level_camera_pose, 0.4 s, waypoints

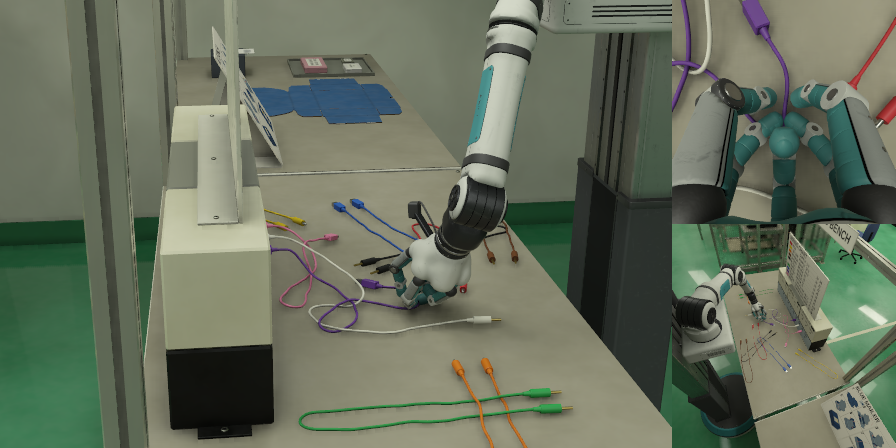R 136 703 1535, -30 83 48, 85 45 -26, 20, tips 0 -25 147, 23 -8 147, 5 7 143, 13 -17 93, -8 -3 143. Base. Camera 716, 0 35 94, 100 0 0
R534676634470583548585545474020t500500500i500500500m500500500r500500500l500500500 B500500500

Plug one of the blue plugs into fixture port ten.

R535676633470583547585545474005m494494495l507504495
